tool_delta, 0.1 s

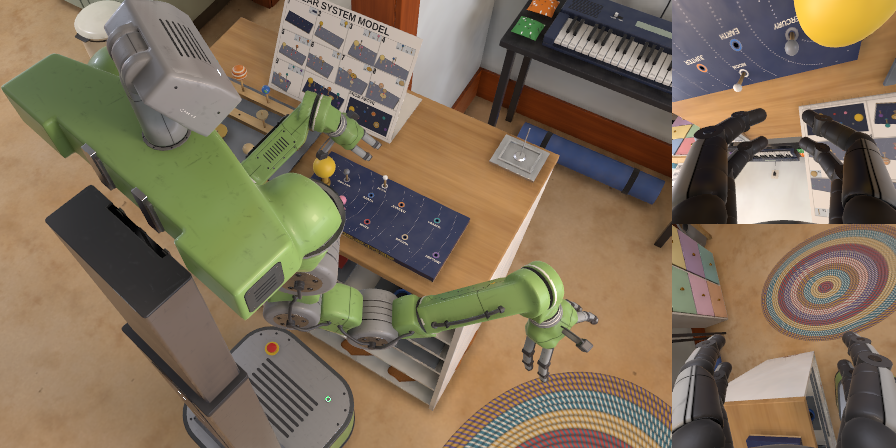R 398 1184 440, 42 91 -3, -68 29 -67, 126, tips 18 -74 147, 18 74 147, -18 74 147, -18 -74 147. L 30 1268 1008, 44 84 31, -63 4 78, 39, tips 18 27 146, 18 -28 147, -18 -27 146, -18 27 147. Base. Camera 2260, -3 85 52, 100 3 0

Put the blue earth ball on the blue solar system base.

R500500500500500500500 L498552486493500492499t500500500i500500500m500500500r500500500 B500500500
